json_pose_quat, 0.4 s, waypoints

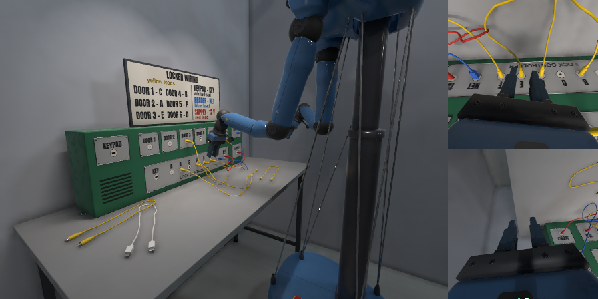R 353 -449 987, 46 7 -88, -15 99 0, 29. L 576 155 939, 38 2 -93, 19 98 10, 29. Base. Camera -136 1026 1157, 57 -80 -17, -81 -58 -2
{"right": {"position": [0.353, -0.449, 0.987], "rotation": [0.241, -0.071, 0.968, 0.018], "gripper": 0.029}, "left": {"position": [0.576, 0.155, 0.939], "rotation": [0.191, 0.101, 0.976, 0.030], "gripper": 0.029}, "base": [0.000, 0.000, 0.000]}

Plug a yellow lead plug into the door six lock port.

{"right": {"rotation": [0.240, -0.070, 0.968, 0.019]}, "left": {"position": [0.506, 0.042, 0.927], "rotation": [0.166, 0.351, 0.921, -0.038]}}
